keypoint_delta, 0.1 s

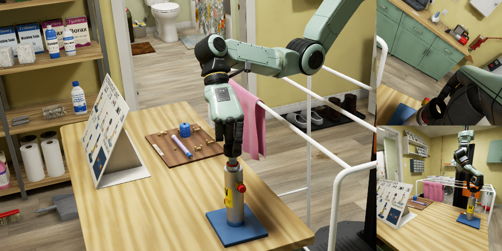R 71 571 1092, 0 100 0, 15 0 -99, 26, tips 19 25 148, 19 87 150, 8 54 76, -14 51 68. Camera 830, -3 42 91, 100 8 0

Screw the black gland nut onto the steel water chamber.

R499500499503500484499500514t501516497i502485497m500500501r500499500
